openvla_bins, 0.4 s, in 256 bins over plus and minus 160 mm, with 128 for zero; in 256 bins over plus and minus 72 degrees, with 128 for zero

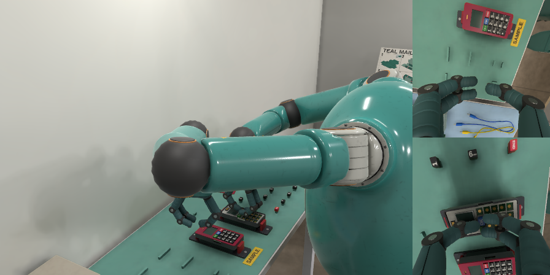R 104 222 1314, 2 92 38, 79 22 -58, 2, tips 0 -11 130, 12 10 131, -12 6 129. L -24 214 1078, 3 92 38, 92 12 -36, 12, tips 0 15 130, 12 -14 130, -12 -14 130. Base. Camera 1555, -2 -92 -39

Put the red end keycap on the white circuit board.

128 128 128 128 128 128 23 128 126 128 128 130 128 128 133 128 128 128 128 128 128 128 23 128 128 128 128 128 128 128 128 128 128 128 128
